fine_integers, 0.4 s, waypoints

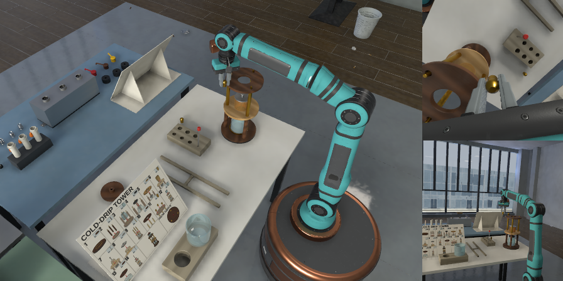R 651 39 390, 0 1 -100, 59 80 1, 21. Base. Camera 39 1045 1340, 37 -55 -75, -82 -58 2
65148,3932,38992,-9837,-29832,-149,2085,0,0,0

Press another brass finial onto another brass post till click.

57697,-2581,42855,-9824,-29816,-48,989,-3,-3,0
